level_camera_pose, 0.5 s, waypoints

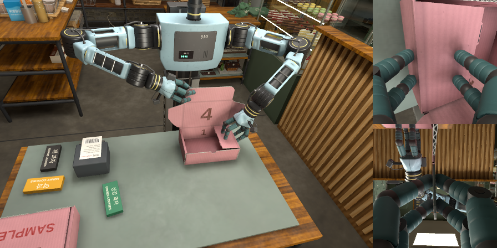R 52 508 734, 89 42 18, -21 2 98, 0, tips 18 -7 129, 19 5 130, -19 5 130, -19 -6 130. L 248 686 692, -41 91 -10, -89 -42 -17, 46, tips 18 31 131, 19 -32 131, -19 -32 131, -19 32 131. Base. Camera 776, 5 67 74, 100 -7 0
R513627433589542518479502598000t500500500i500500500m500500500r500500500 L562671423459591490411458483046t500500500i500500500m500500500r500500500 B500500500

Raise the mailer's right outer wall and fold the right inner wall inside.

R514628434588543518479502598000t500525483i500461466m500461466r500539467 L563679423486599496403486480045i500502500m500503500r500499500
